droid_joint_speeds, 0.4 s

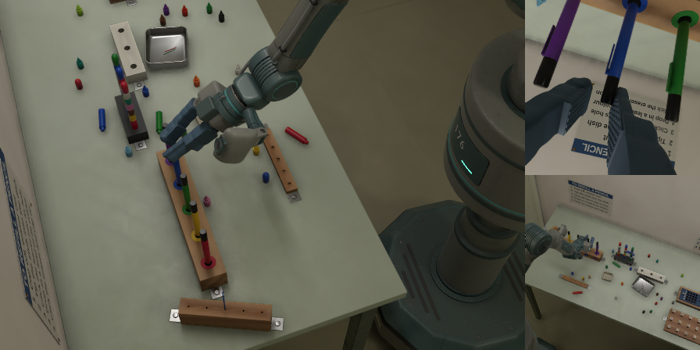R joints 10 47 108 -25 -32 12, 746 -70 165, 82 8 -56, -10 99 0, 22. Torso joints 235. Base. Camera 755 701 1217, -13 -54 -83, -97 24 -1

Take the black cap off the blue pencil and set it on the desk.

[0.00, 0.00, 0.00, 0.00, -0.01, 0.00, 1.00, 0.000, 0.000, 0.000, 0.000]
